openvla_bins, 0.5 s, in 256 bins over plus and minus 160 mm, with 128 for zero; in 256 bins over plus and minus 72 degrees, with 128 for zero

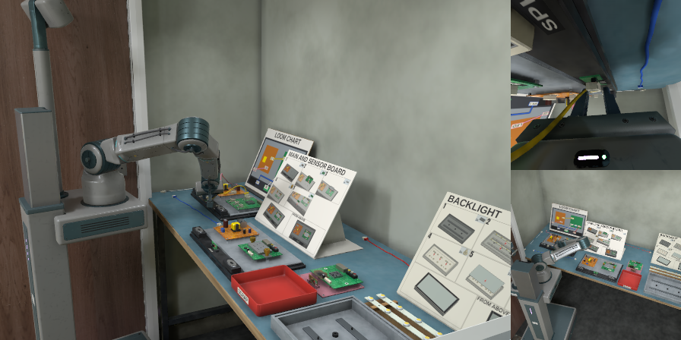R -199 110 2031, -12 38 92, -98 7 -16, 27. Base. Camera 1431, 0 -97 -23

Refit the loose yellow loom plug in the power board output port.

128 127 131 128 128 128 62 128 128 128
